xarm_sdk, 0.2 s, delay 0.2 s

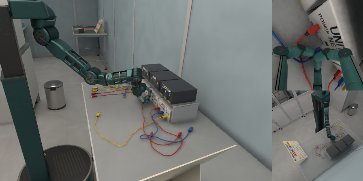R 586 -312 25, 58 -11 -81, 24 -92 30, 5, tips 0 -17 138, 0 0 131, -14 8 138. Base. Camera -51 -1184 596, 48 77 -42, 86 -52 3
arm.set_servo_cartesian([586.5, -311.6, 25.3, 159.4, -30.4, 25.6])
arm.set_gripper_position(31)
arm.move_thumb(0.0, -16.8, 138.0)
arm.move_index(0.0, 0.0, 130.9)
arm.move_middle(-13.9, 8.0, 138.3)
base.move(0.0, 0.0, 0.0)

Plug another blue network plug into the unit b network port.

arm.set_servo_cartesian([596.5, -313.5, 25.9, 159.0, -30.3, 27.0])
arm.set_gripper_position(0)
arm.move_thumb(0.0, -6.8, 131.0)
arm.move_index(-2.9, -1.9, 128.0)
arm.move_middle(0.1, 1.0, 128.4)
base.move(0.2, 0.0, 0.0)
